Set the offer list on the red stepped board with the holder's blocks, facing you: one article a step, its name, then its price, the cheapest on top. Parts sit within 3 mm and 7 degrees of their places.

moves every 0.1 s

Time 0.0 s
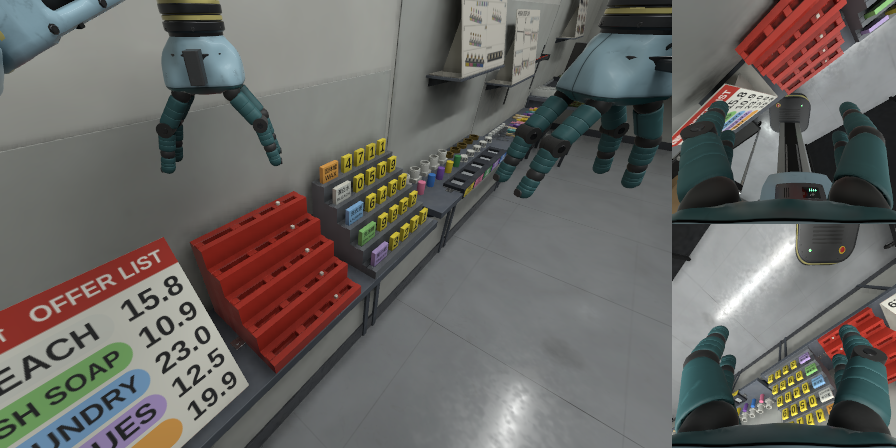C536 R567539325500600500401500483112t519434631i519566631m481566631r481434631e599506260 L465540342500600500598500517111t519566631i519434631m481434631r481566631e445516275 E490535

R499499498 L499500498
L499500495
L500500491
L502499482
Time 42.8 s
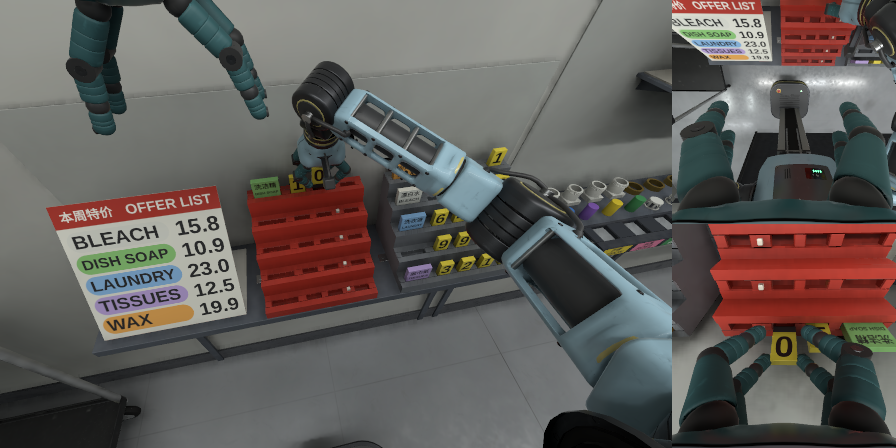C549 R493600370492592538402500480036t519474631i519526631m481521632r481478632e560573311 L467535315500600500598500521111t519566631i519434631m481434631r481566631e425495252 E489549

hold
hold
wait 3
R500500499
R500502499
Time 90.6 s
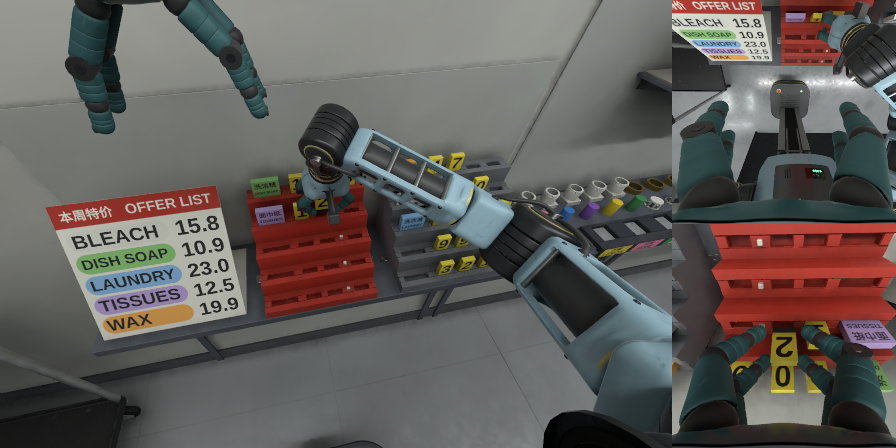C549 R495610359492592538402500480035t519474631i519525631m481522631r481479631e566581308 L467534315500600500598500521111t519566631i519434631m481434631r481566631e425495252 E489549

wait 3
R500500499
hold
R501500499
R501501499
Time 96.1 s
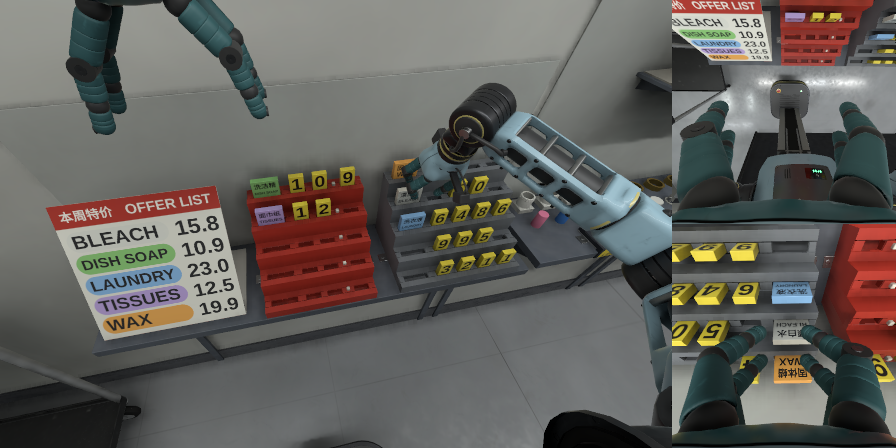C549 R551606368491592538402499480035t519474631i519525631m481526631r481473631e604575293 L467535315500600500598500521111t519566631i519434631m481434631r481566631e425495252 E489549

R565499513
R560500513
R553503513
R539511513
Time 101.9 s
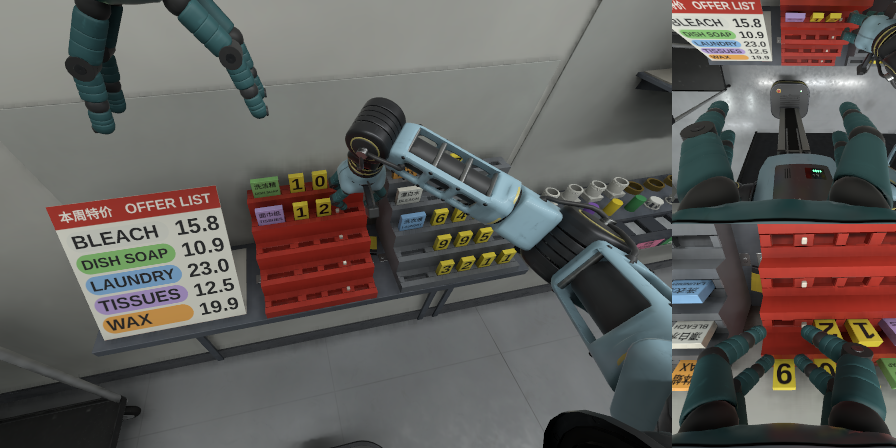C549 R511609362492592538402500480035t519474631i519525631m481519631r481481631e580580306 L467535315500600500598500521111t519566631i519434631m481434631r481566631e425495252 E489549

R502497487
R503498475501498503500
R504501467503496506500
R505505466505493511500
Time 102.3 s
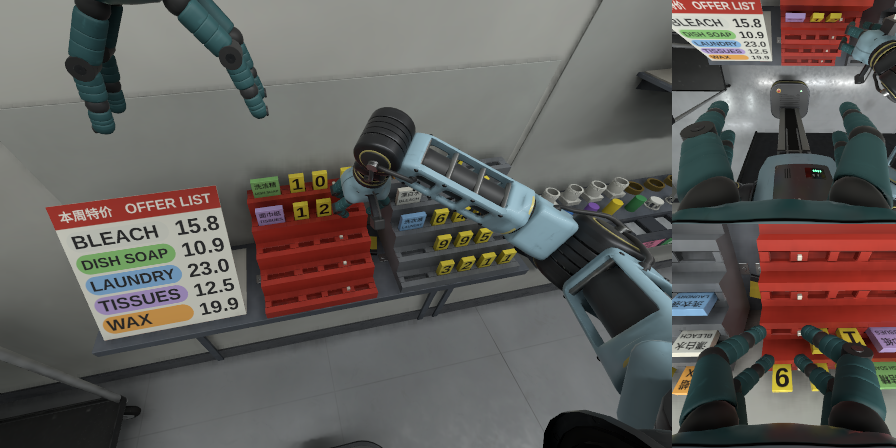C549 R512609355488591540403497478035t519474631i519525631m481520631r481481631e584581303 L467535315500600500598500521111t519566631i519434631m481434631r481566631e425495252 E489549

R505508470507490515500
R505510475508488517500
R504511478508487519500
R503511481508487519500
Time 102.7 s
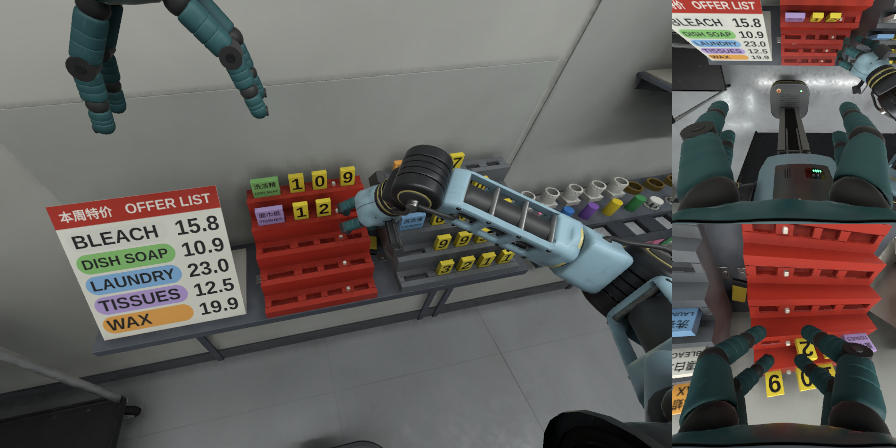C549 R513612348466583544408481465035t519474631i519526631m481520631r481481631e597584294 L467535315500600500598500521111t519566631i519434631m481434631r481566631e425496253 E489549

R503511482509487519500
R502511483509487519500
R502512483509487520500
R501513484509487520500
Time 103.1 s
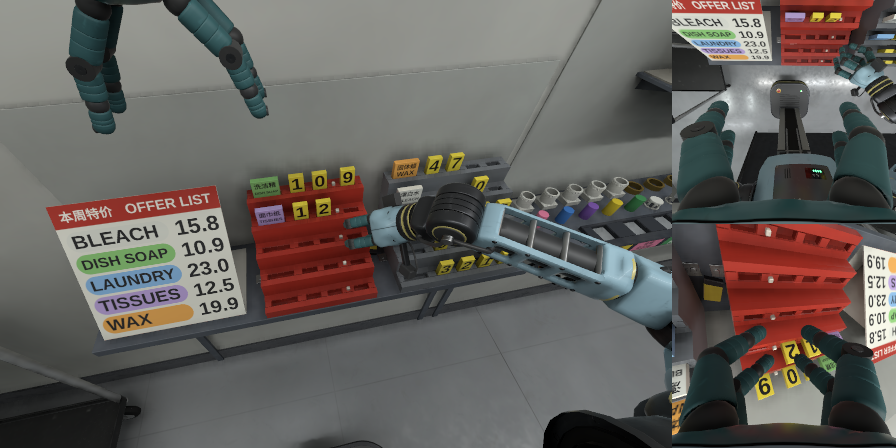C549 R513616343443569545420467450035t519474631i519526631m481520631r481481631e610583282 L467535315500600500598500521111t519566631i519434631m481434631r481566631e425496253 E489549

R501515484509487519500
R500516485509487518500
R500517485508489517500
R500519486507492514500
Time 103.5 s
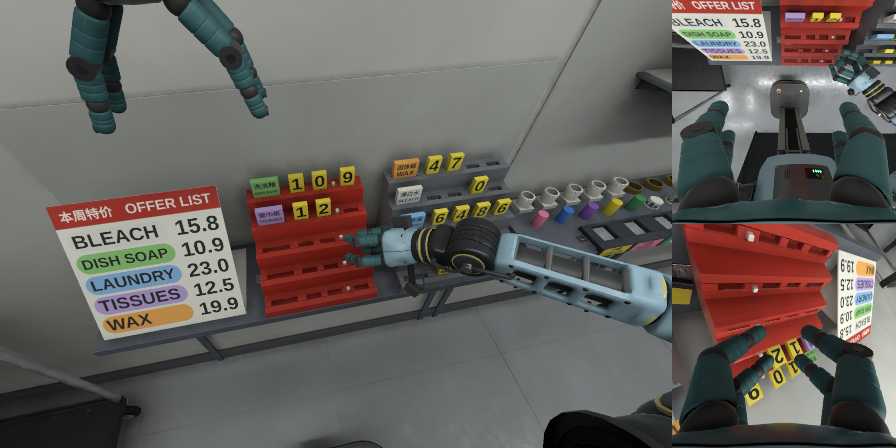C549 R513620338427554542433459438035t519474631i519526631m481520631r481481631e616579274 L467535315500600500598500521111t519566631i519434631m481434631r481566631e425496253 E489549

R499520487505494510500
R499518490503496506500
R498513493
R499508496
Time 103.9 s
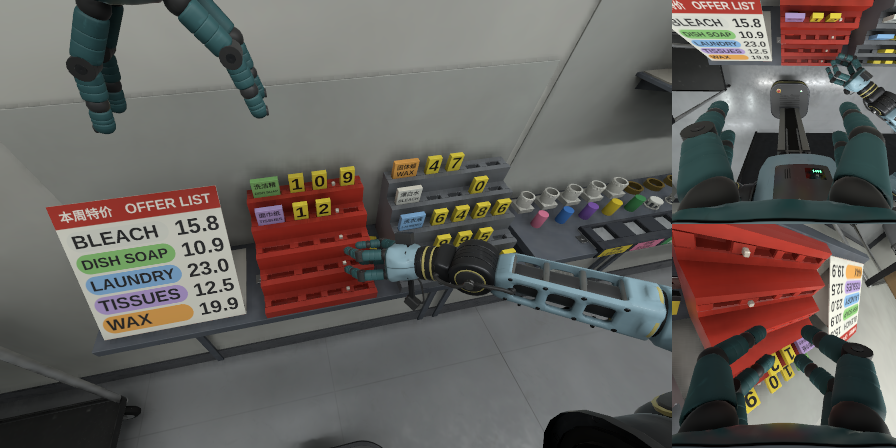C549 R512626335420545540441456433035t519474631i519526631m481520631r481481631e617579272 L467535315500600500598500521111t519566631i519434631m481434631r481566631e425496253 E489549

hold
hold
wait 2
Rt500496501i500504501m500504501r500496501
Rt500479502i500522502m500523503r500477503
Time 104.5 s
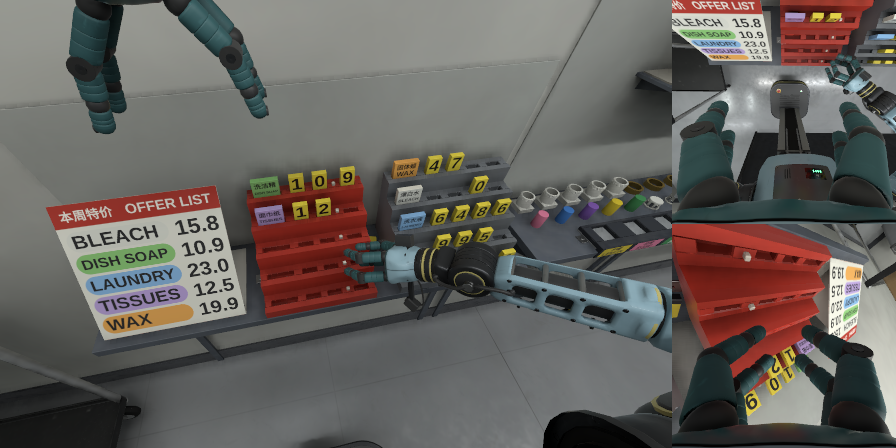C549 R512627335420545540441455432039t519472632i519527631m481521632r481479631e617579272 L467535315500600500598500521111t519566631i519434631m481434631r481566631e425496253 E489549

Rt500455496i500545496m500549497r500451498
Rt500445487i500558486m500564486r500436486
Rt500453481i500551480m500556479r500444479
hold
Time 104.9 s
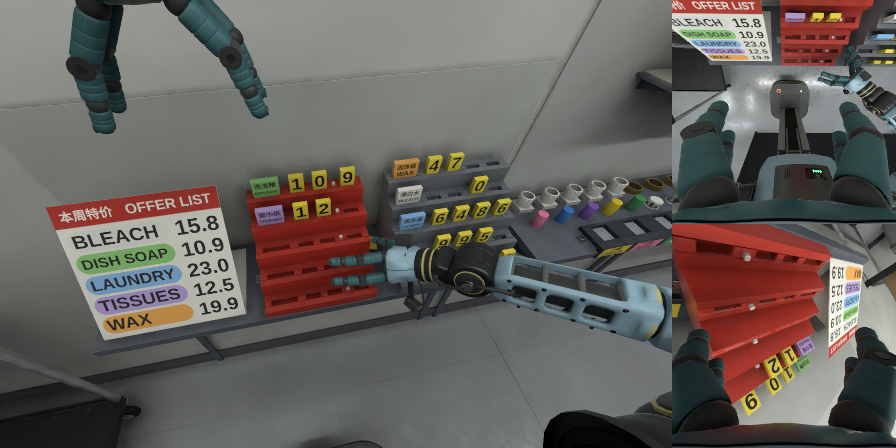C549 R512627335420545540441455432112t519413619i519585621m481584621r481416621e617579272 L467535315500600500598500521111t519566631i519434631m481434631r481566631e425496253 E489549

Rt500487490r500483488
hold
hold
R498502502
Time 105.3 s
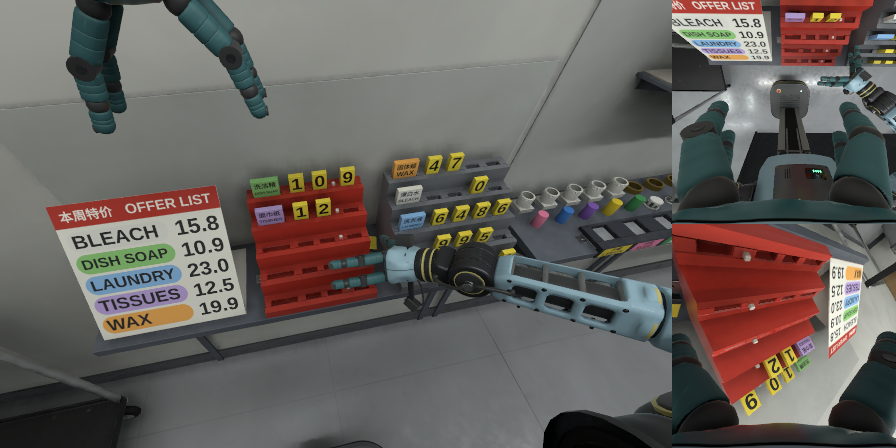C549 R512627335420545540441455432112t519406613i519594614m481594614r481405613e617579272 L467535315500600500598500521111t519566631i519434631m481434631r481566631e425496253 E489549

R497506506i500501499m500501499
R496512513e492507511
R496518520e488509515
R495522525e485511518
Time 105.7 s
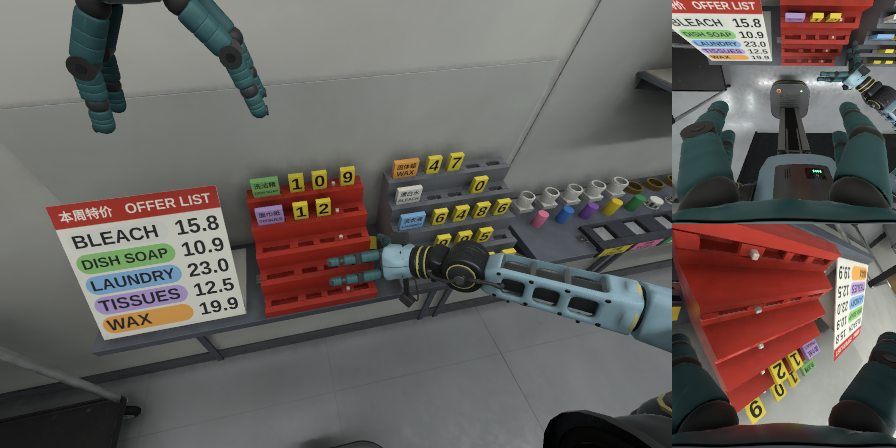C549 R511631340420545540441455432112t519406613i519594613m481594613r481405613e615581275 L467534315500600500598500521111t519566631i519434631m481434631r481566631e425496253 E489549

R495524527e482514517
R495524526e481517514
R496523525e481520510
R497520522e482520507
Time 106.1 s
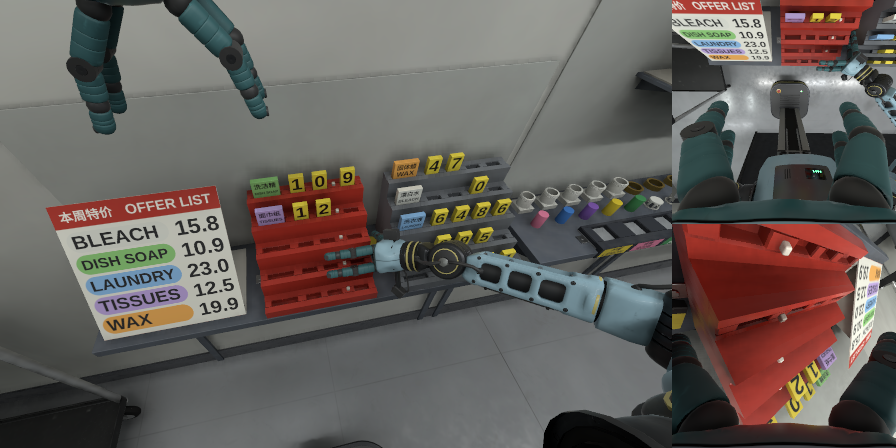C549 R510639348420545540442455432112t519406613i519594613m481594613r481405613e609587279 L467535315500600500598500521111t519566631i519434631m481434631r481566631e425495253 E489549

R497517518e484518505
R498512513e488513503
R499508508e491509502
R499504504e495505501
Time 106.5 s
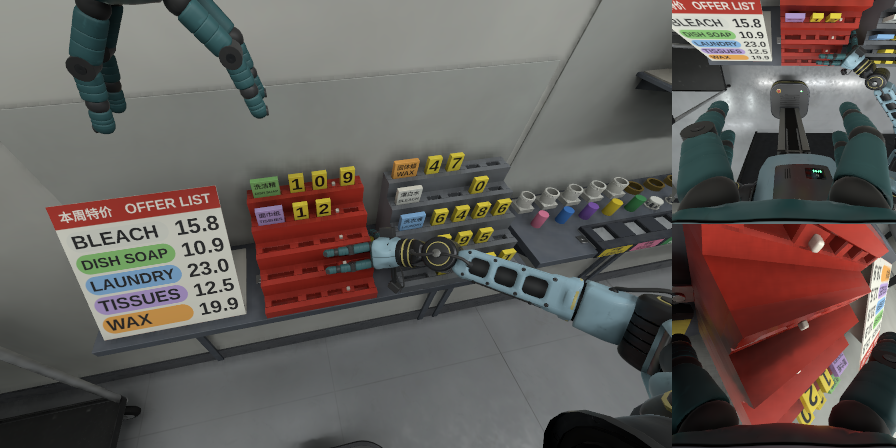C549 R509643353420545540441455432112t519406613i519594613m481594613r481405613e605592280 L467535315500600500598500521111t519566631i519434631m481434631r481566631e425496252 E489549

Re497502501
hold
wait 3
R500500499
R500501500
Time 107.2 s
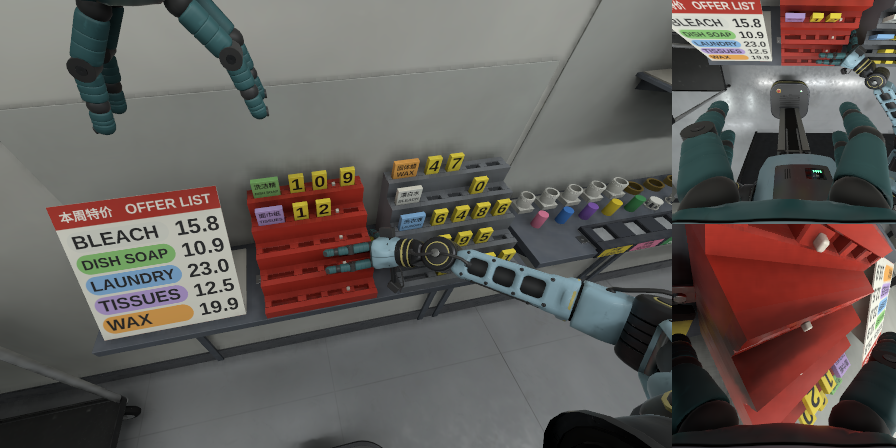C549 R509643353420545540441456433112t519406613i519594613m481594613r481405613e604592281 L467535315500600500598500521111t519566631i519434631m481434631r481566631e425496253 E489549

R499503502
R499504503
R499505504
R498504504
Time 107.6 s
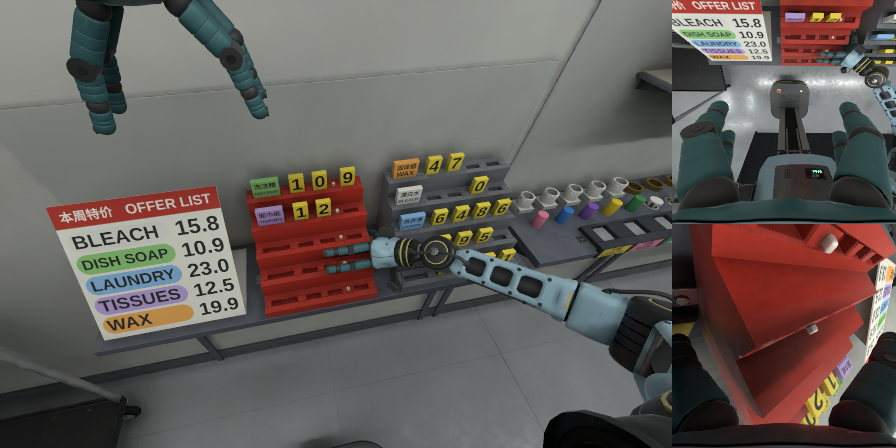C549 R509644354420545540441456432112t519406613i519594613m481594613r481405613e603593281 L467535315500600500598500521111t519566631i519434631m481434631r481566631e425496253 E489549

R498504504
R498504504
R499504503
R500504501
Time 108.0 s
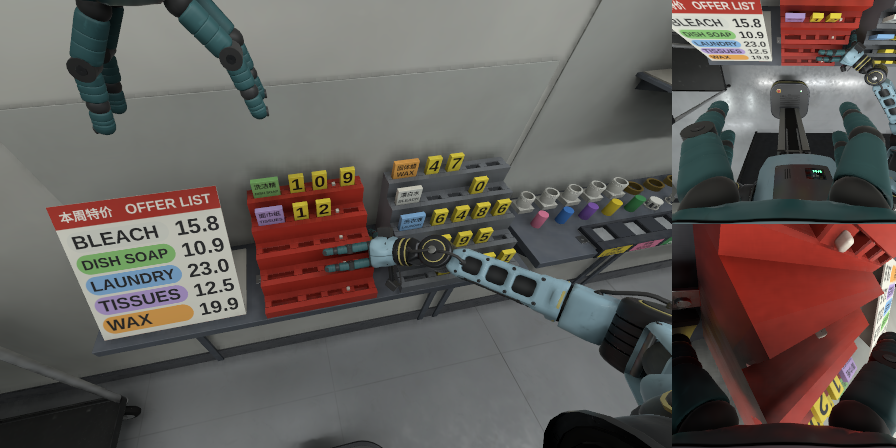C549 R508646356420545540441456432112t519406613i519594613m481594613r481405613e601595281 L467535315500600500598500521111t519566631i519434631m481434631r481566631e425496253 E489549

R499503500
R500503499
R500503499
R500503499
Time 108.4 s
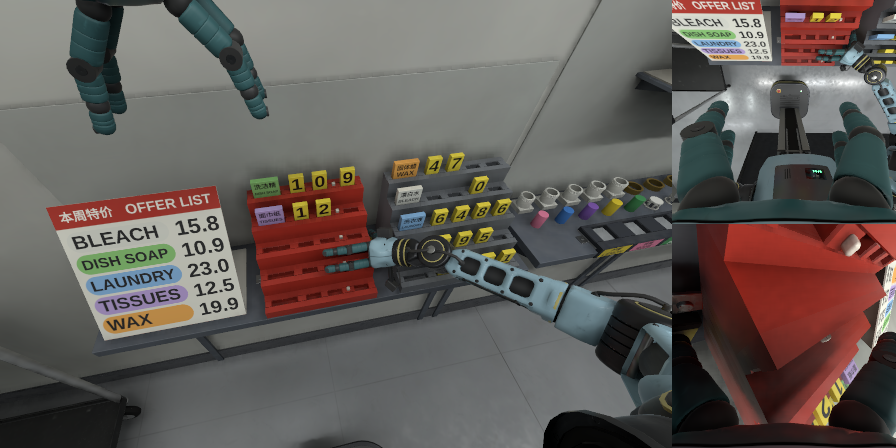C549 R508647356420545540441456432112t518406613i519594613m481594613r481405613e601596281 L467535315500600500598500521111t519566631i519434631m481434631r481566631e425496253 E489549

R500503499
R500499499500500500500
hold
Rt502499499
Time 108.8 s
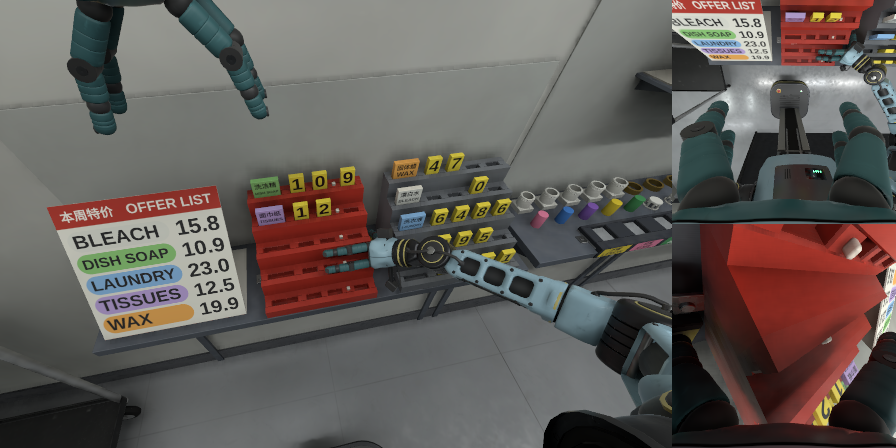C549 R509647356421545540441456432112t518406613i519594613m481594613r481405613e601596281 L467535316500600500598500521111t519566631i519434631m481434631r481566631e425496253 E489549

R499499499
hold
hold
hold
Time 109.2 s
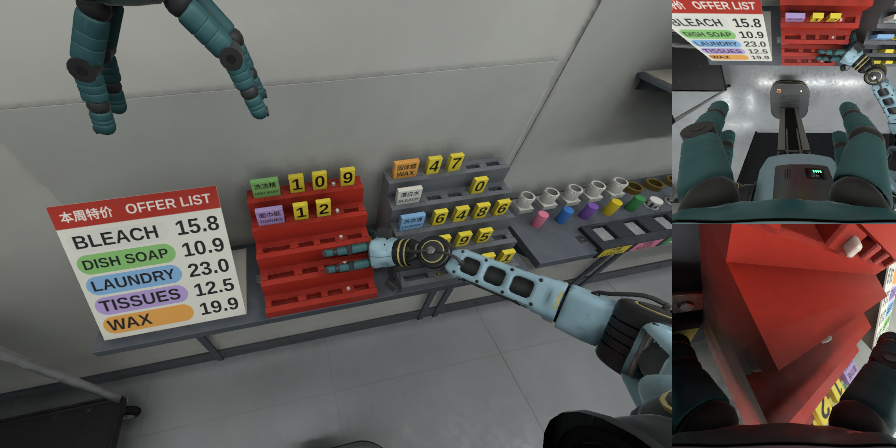C549 R509647356420545540441456432112t519405612i519594613m481594613r481405613e601596281 L467535315500600500598500521111t519566631i519434631m481434631r481566631e425496253 E489549

hold
R500500499
R500501497
R500500496t501500500
R501500495
R501500494
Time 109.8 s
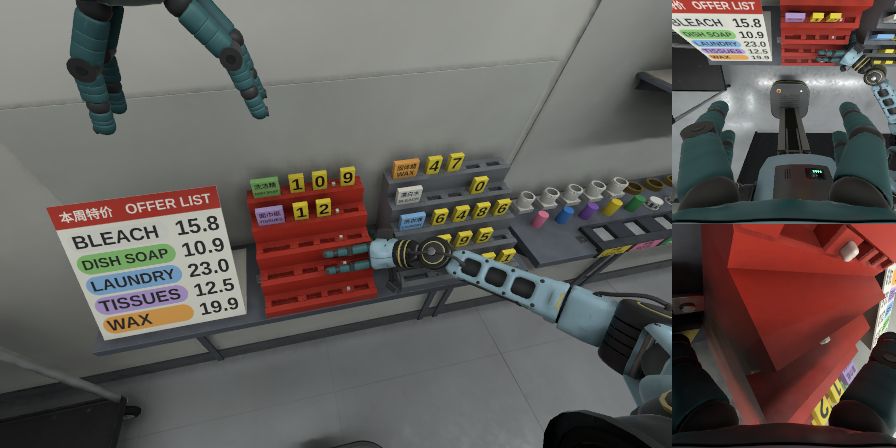C549 R509647356420545540441457432112t518405613i519594613m481594613r481405613e601595281 L467535315500600500598500521111t519566631i519434631m481434631r481566631e425496253 E489549

R500500494
R500500494t501500500
hold
hold
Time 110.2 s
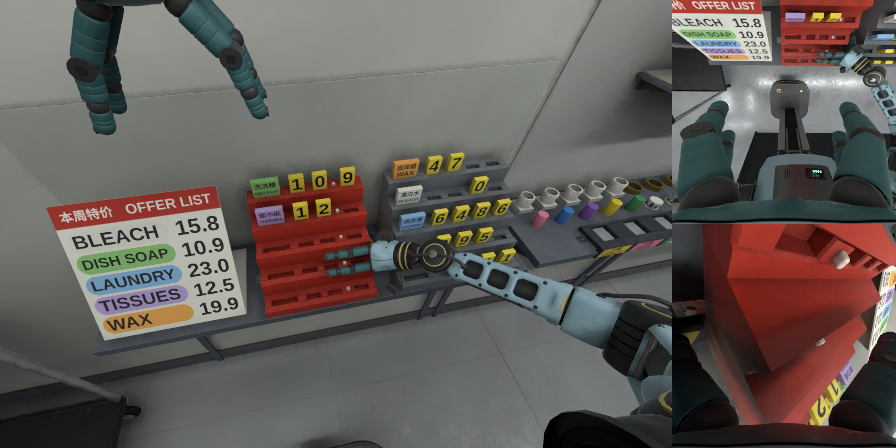C549 R509647354420545540441457432112t518405612i519594613m481594613r481405613e602595280 L467535315500600500598500521111t519566631i519434631m481434631r481566631e425496253 E489549

hold
hold
R499498498t501501500
R499497497
R499497494503499498500t502501500
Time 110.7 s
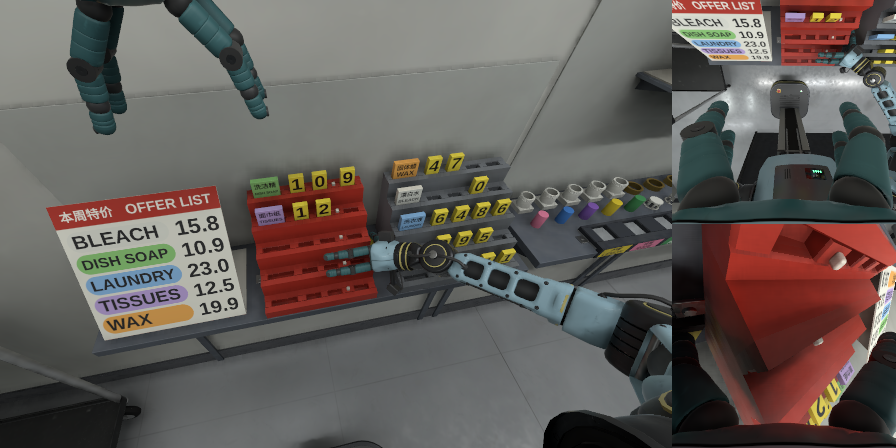C549 R509647354421545540441457432112t519409616i519594613m481594613r481405613e602595280 L467535315500600500598500521111t519566631i519434631m481434631r481566631e425496253 E489549

R499500492507497495500t501497497
R499505490511494491500
R499509490513493489500t499495496
R500512492514492488500
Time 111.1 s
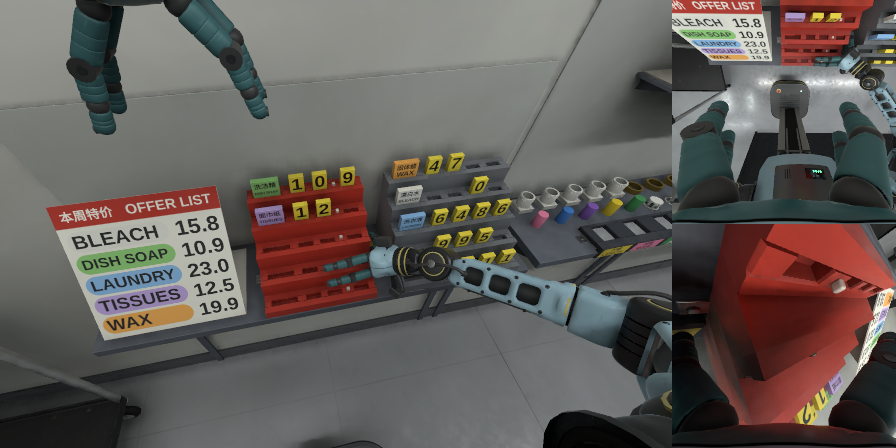C549 R509649351423548541442471424112t519407614i519594613m481594613r481405613e604593280 L467535315500600500598500521111t519566631i519434631m481434631r481566631e425496253 E489549

R501513494514493488500
R501513496511494490500
R500511498508496493500
R499507499505498496500
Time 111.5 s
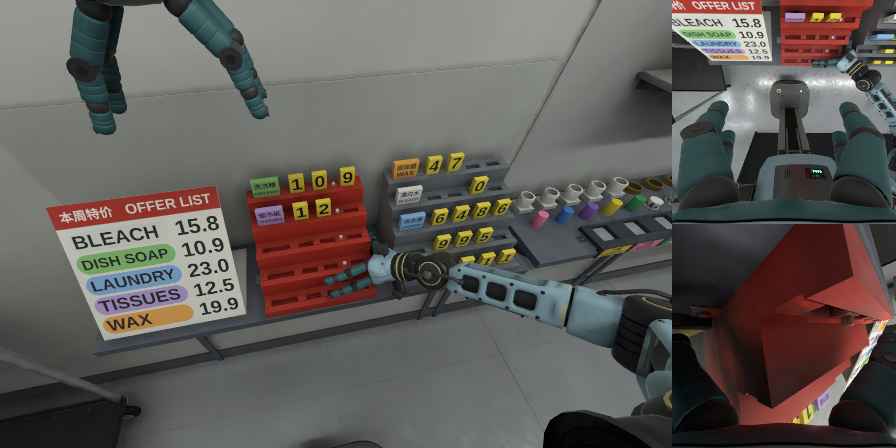C549 R509653350425551542444486418112t519406613i519594613m481594613r481405613e603593281 L467535315500600500598500521111t519566631i519434631m481434631r481566631e425496253 E489549

R499503499
hold
R500499499500500499500
hold
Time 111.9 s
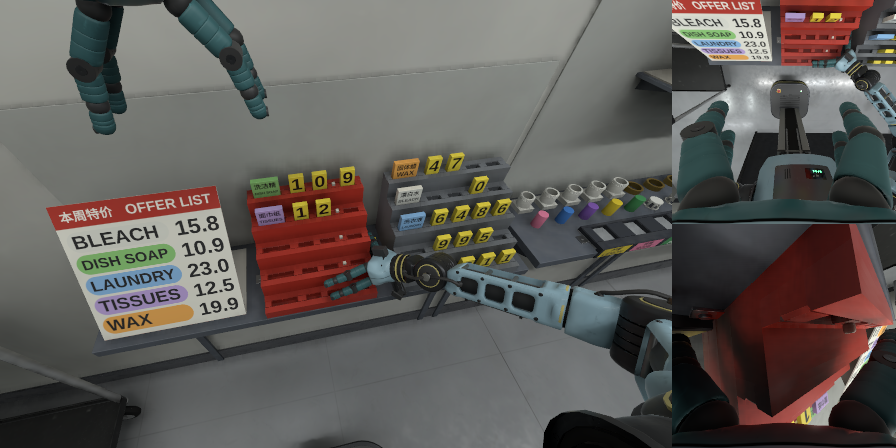C549 R510654350425551543445488418112t519406613i519594613m481594613r481405613e603593281 L467535315500600500598500521111t519566631i519434631m481434631r481566631e425496253 E489549

hold
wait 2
R499500499
hold
R499501498
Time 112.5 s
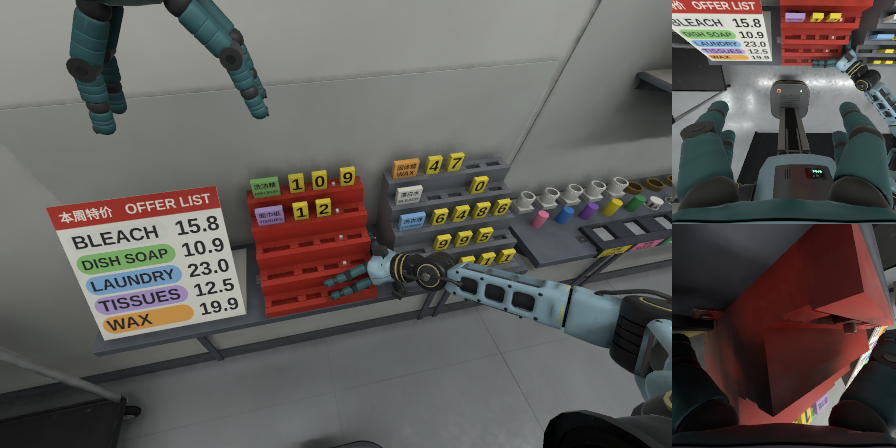C549 R510654350426552543445488418112t519406613i519594613m481594613r481405613e603593281 L467535315500600500598500521111t519566631i519434631m481434631r481566631e425496253 E489549

R499502498
hold
R499502499
R499502499
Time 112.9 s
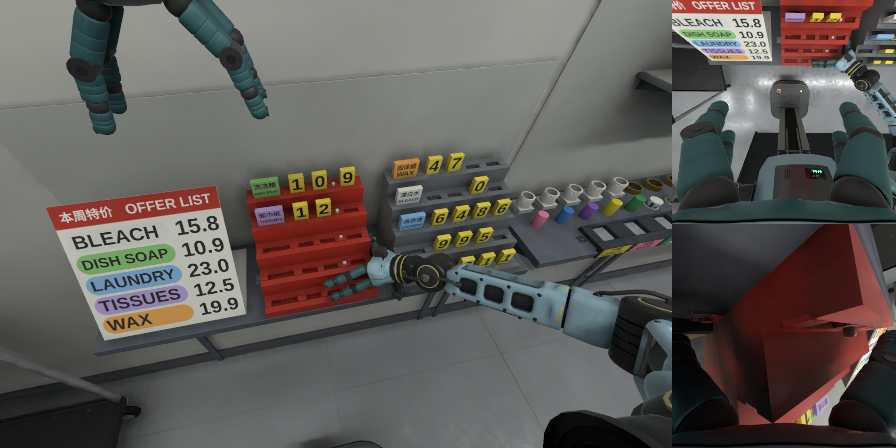C549 R509655350426552543445488418112t519406613i519594613m481594613r481405613e603593281 L467535315500600500598500521111t519566631i519434631m481434631r481566631e425496253 E489549

hold
R499502499
hold
hold
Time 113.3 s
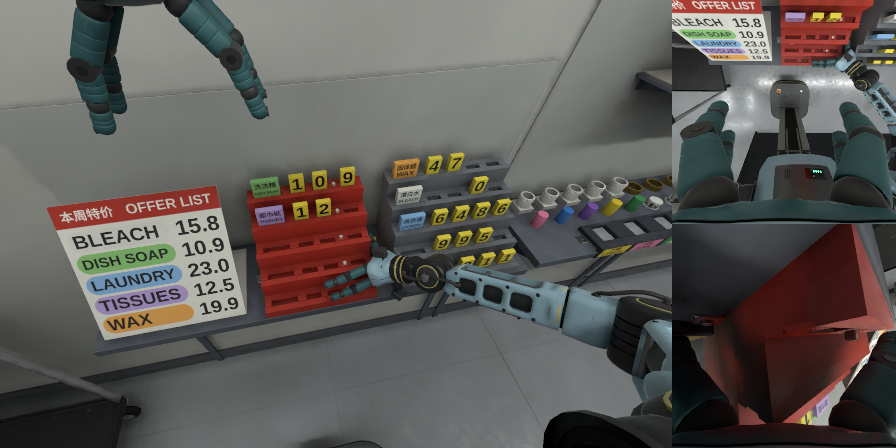C549 R510655351426552543444489418112t518405613i519594613m481594613r481405613e602594282 L467535315500600500598500521111t519566631i519434631m481434631r481566631e425496253 E489549

R499499499t501500500
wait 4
Rt502500500
hold
R498499497
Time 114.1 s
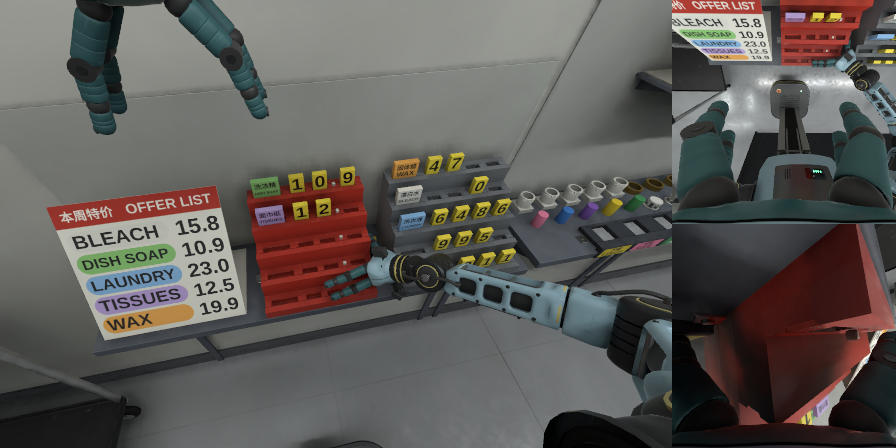C549 R510655351426552543444489418112t518405612i519594613m481594613r481405613e602594282 L467535315500600500598500521111t519566631i519434631m481434631r481566631e425496253 E489549

R499500496
R499500495
R500500494t501501501
R500500494
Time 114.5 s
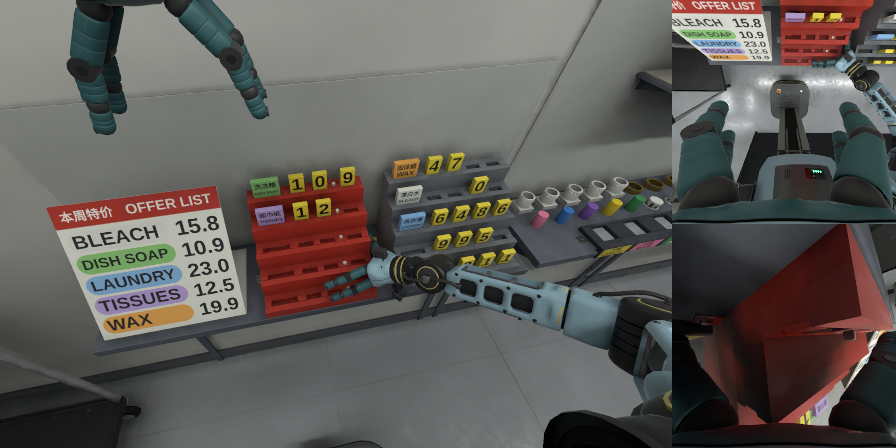C549 R510655350426552543445489418112t519405612i519594613m481594613r481405613e603594281 L467535315500600500598500521111t519566631i519434631m481434631r481566631e425496253 E489549

R500500493
R499500493
R499500493
hold
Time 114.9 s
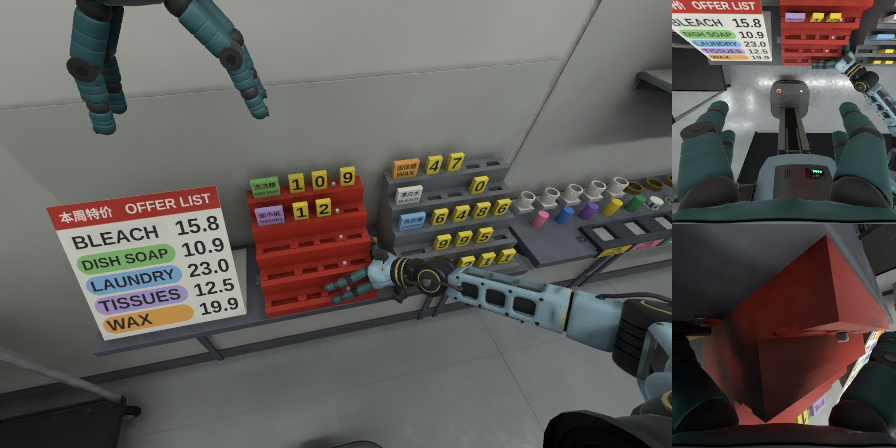C549 R510655349426552543445489417112t518405612i519594613m481594613r481405613e603593280 L467535315500600500598500521111t519566631i519434631m481434631r481566631e425496253 E489549

hold
Rt501502502
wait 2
R500499498
R499497498
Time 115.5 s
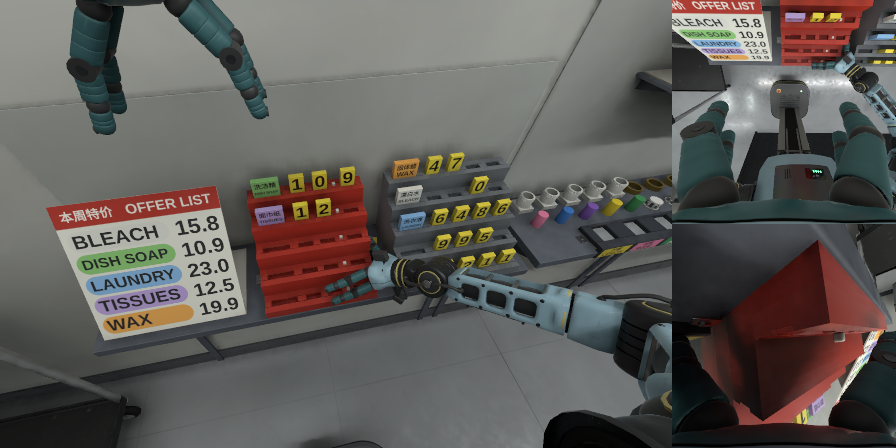C549 R510655348426552543445489417112t518405612i519594613m481594613r481405613e603593280 L467535315500600500598500521111t519566631i519434631m481434631r481566631e425496253 E489549

R499495499499501501500t502503502
R498495501498503501500
R498495503498505501500
R498495505498506501500t500499499
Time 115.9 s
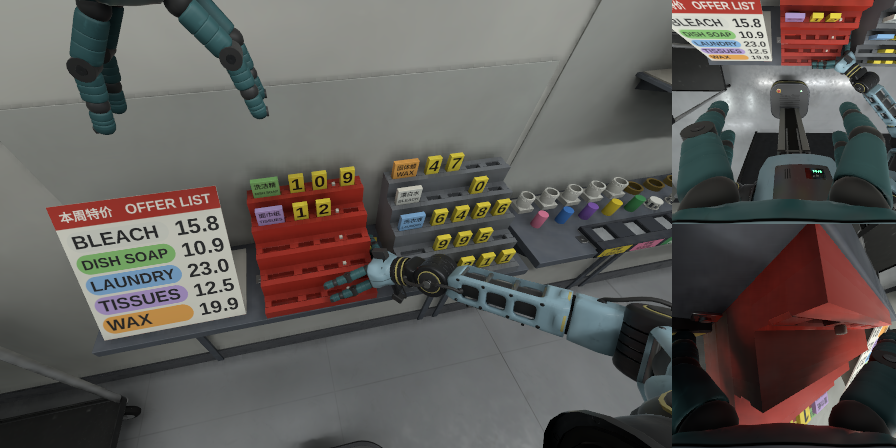C549 R510654349427552544442487419112t520410616i519594613m481594613r481405613e603594279 L467535315500600500598500521111t519566631i519434631m481434631r481566631e425496253 E489549

R498496505498506501500t500497498
R498497505498506501500t499496497e495507497
R499499504e496504499
Rt499499499
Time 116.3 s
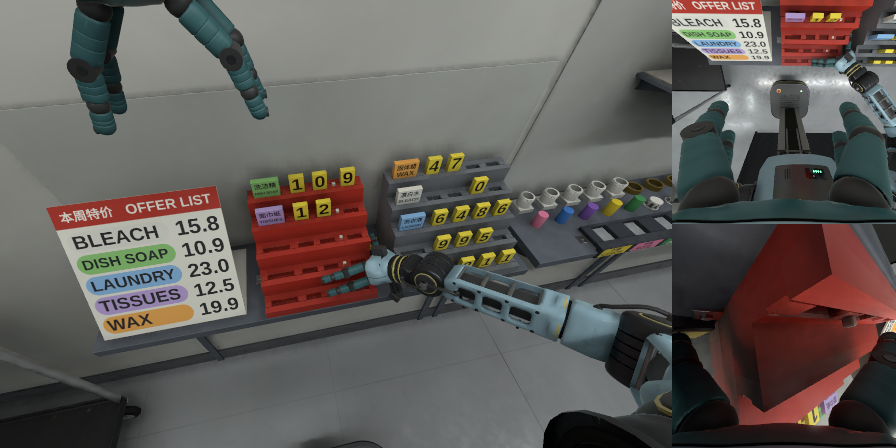C549 R509653351429552547438485423112t519406613i519594613m481594613r481405613e602597278 L467535315500600500598500521111t519566631i519434631m481434631r481566631e425496253 E489549

R500502500
R500502499
R499502499
R499501499
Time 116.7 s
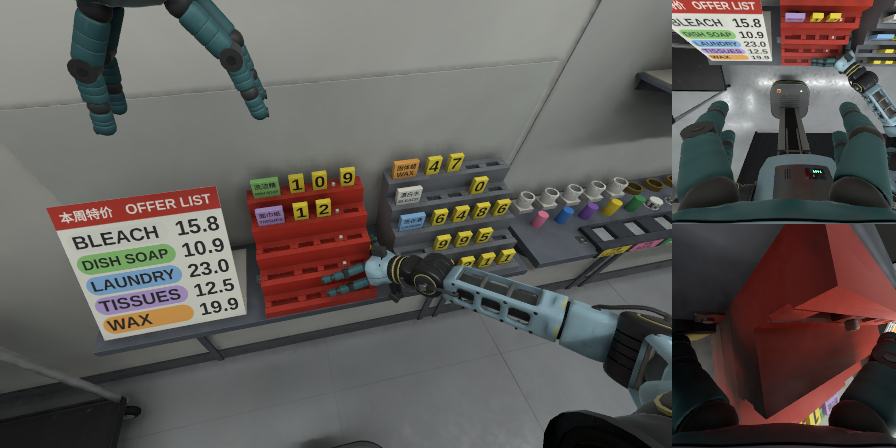C549 R509654351429552548438485423112t519405613i519594613m481594613r481405613e602597278 L467535315500600500598500521111t519566631i519434631m481434631r481566631e425496253 E489549

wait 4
R500500499
hold
R501500499
R501500499
R502500498
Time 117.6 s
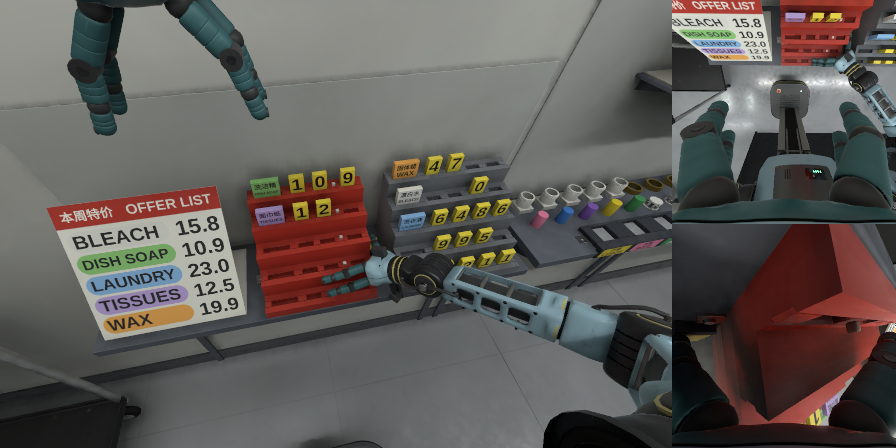C549 R510654351429552548438485423112t518405613i519594613m481594613r481405613e602597278 L467535315500600500598500521111t519566631i519434631m481434631r481566631e425496253 E489549

R502500498
R502500498
hold
hold
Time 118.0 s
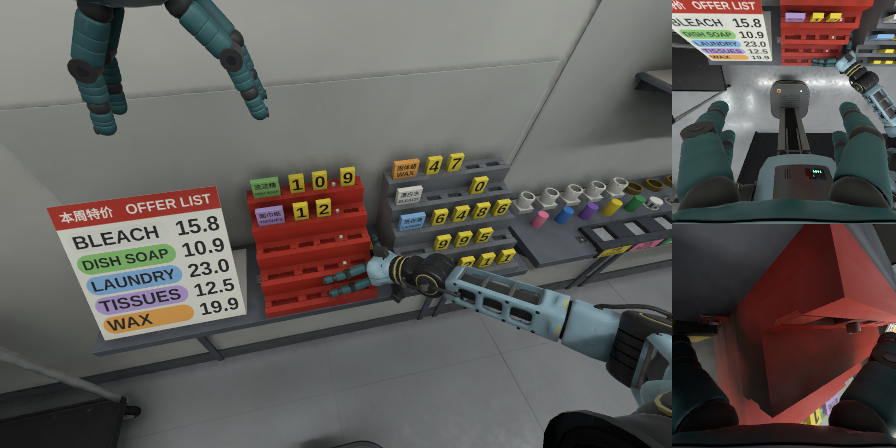C549 R511655351429552548438486423112t518406613i519594613m481594613r481405613e602597278 L467535315500600500598500521111t519566631i519434631m481434631r481566631e425496253 E489549

hold
Rt501500500
R501500499
R502500498
R503500498
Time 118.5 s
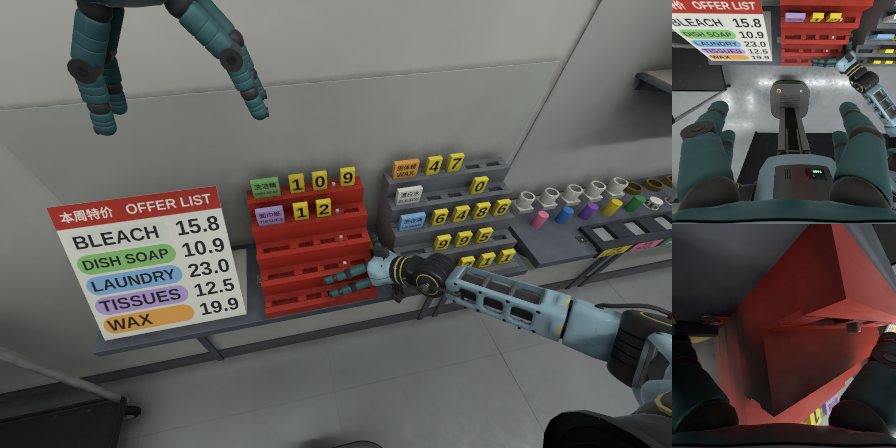C549 R511655351429552548438486423112t518406613i519594613m481594613r481405613e603596278 L467535315500600500598500521111t519566631i519434631m481434631r481566631e425496253 E489549

Rt502499499
hold
hold
R500500499
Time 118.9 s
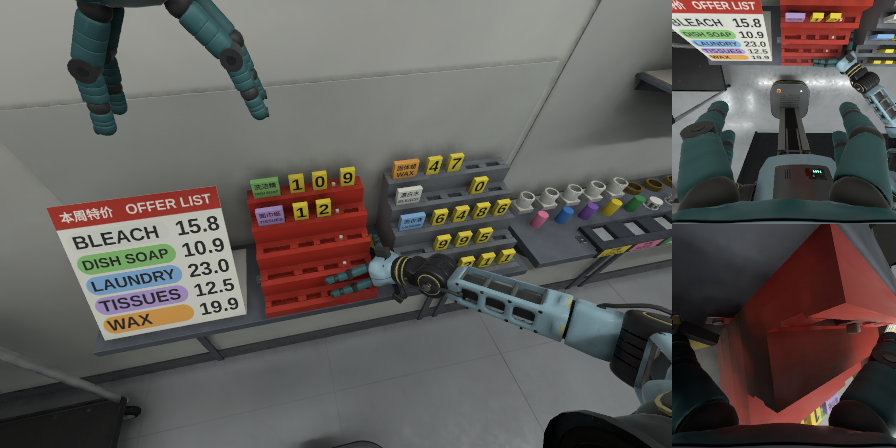C549 R512655351429552548438486423112t519405612i519594613m481594613r481405613e603596278 L467535315500600500598500521111t519566631i519434631m481434631r481566631e425496253 E489549

hold
hold
hold
hold
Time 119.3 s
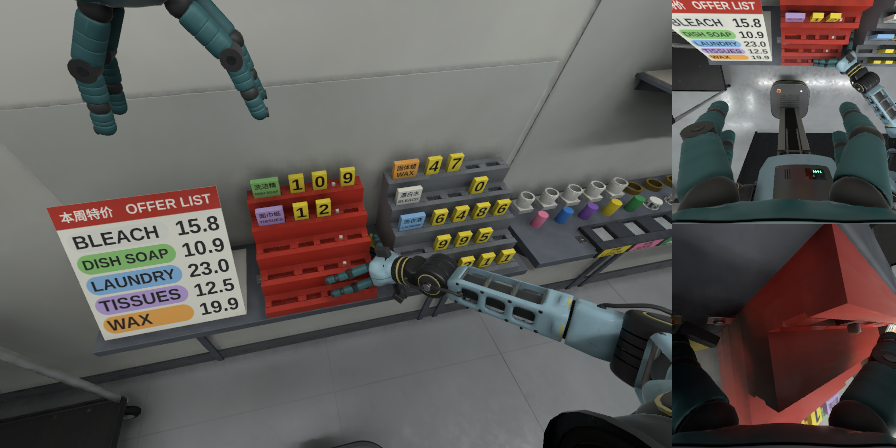C549 R512655351429552548438486423112t519405612i519594613m481594613r481405613e603596278 L467535315500600500598500521111t519566631i519434631m481434631r481566631e425496253 E489549

R498500497t501501500
R497500496
R497500494t501500500
R497500493
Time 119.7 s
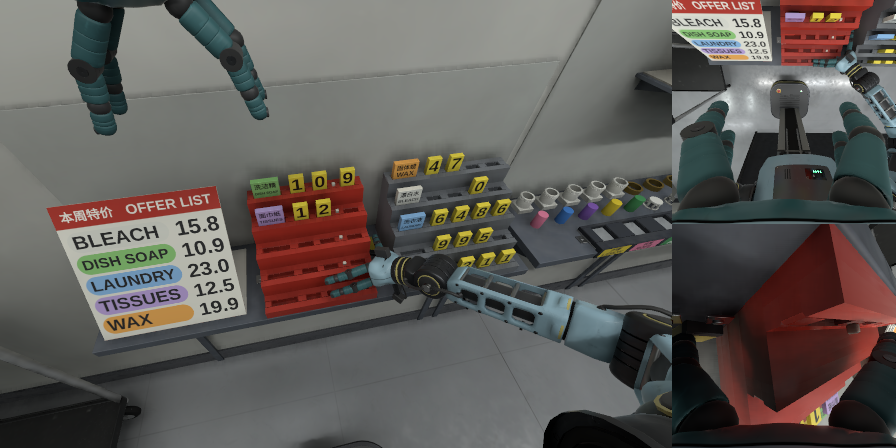C549 R511655351429552548438486423112t518409615i519594613m481594613r481405613e603596277 L467535315500600500598500521111t519566631i519434631m481434631r481566631e425496253 E489549

R497500493t502496497
R498499493t502498498
R498499493
R498499494
